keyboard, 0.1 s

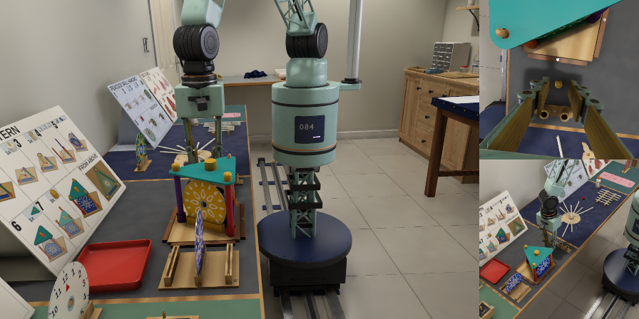R -108 353 883, -1 100 -1, -100 -1 0, 40. Camera 429, -2 34 94, 100 4 0

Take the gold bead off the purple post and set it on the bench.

> r24
